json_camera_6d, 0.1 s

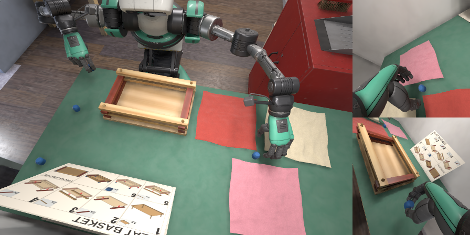R -365 -221 786, 0 46 89, 38 82 -43, 17, tips 15 31 124, 24 63 125, 6 63 125, -10 43 56, -22 42 51. L 309 96 652, -1 48 88, -16 -87 47, 60, tips 15 -9 124, 21 -84 126, 4 -84 125, -13 -85 122, -28 -87 109. Base. Camera 1511, 1 -48 -88
{"right": {"position": [-0.365, -0.221, 0.786], "rotation": [0.924, -0.339, 0.179, 0.383, 0.820, -0.426], "gripper": 0.017, "thumb": [0.015, 0.031, 0.124], "index": [0.024, 0.063, 0.125], "middle": [0.006, 0.063, 0.125], "ring": [-0.010, 0.043, 0.056], "little": [-0.022, 0.042, 0.051]}, "left": {"position": [0.309, 0.096, 0.652], "rotation": [-0.987, 0.136, -0.080, -0.158, -0.868, 0.470], "gripper": 0.060, "thumb": [0.015, -0.009, 0.124], "index": [0.021, -0.084, 0.126], "middle": [0.004, -0.084, 0.125], "ring": [-0.013, -0.085, 0.122], "little": [-0.028, -0.087, 0.109]}, "base": [0.000, 0.000, 0.000]}

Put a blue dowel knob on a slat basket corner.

{"right": {"position": [-0.338, -0.226, 0.777], "rotation": [0.954, -0.266, 0.140, 0.301, 0.846, -0.441], "gripper": 0.002, "thumb": [0.018, 0.059, 0.112], "index": [0.022, 0.048, 0.120], "middle": [0.006, 0.051, 0.120], "ring": [-0.010, 0.044, 0.055], "little": [-0.021, 0.041, 0.051]}, "left": {"position": [0.309, 0.096, 0.651], "rotation": [-0.987, 0.136, -0.081, -0.158, -0.868, 0.471], "gripper": 0.060, "thumb": [0.015, -0.009, 0.124], "index": [0.021, -0.083, 0.126], "middle": [0.004, -0.084, 0.125], "ring": [-0.013, -0.085, 0.122], "little": [-0.028, -0.087, 0.109]}, "base": [0.000, 0.000, 0.000]}
